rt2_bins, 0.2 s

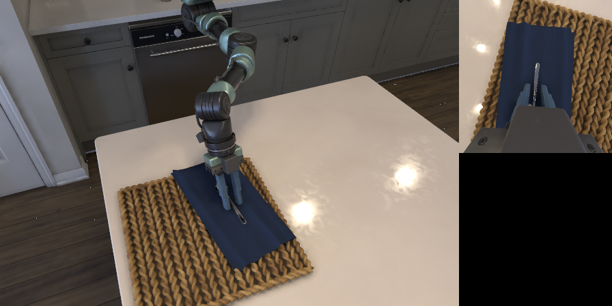R 688 -135 32, 34 5 -94, 15 -99 0, 22. Camera 1150 -335 666, -67 28 -69, 38 93 1

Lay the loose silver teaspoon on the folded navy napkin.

0 128 128 133 128 128 128 176
